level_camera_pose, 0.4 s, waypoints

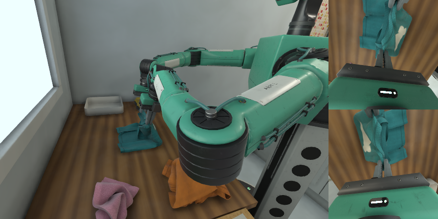R -79 329 702, -10 98 -19, -94 -15 -31, 6. L -40 325 587, -20 97 9, 92 16 36, 3. Base. Camera 1227, 3 41 91, 100 -8 0
R480582426490598481406485469006 L490581397480597509592516536003 B500500500

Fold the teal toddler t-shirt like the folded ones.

R495578431491598481406486469007 L505577402480598510592515535002
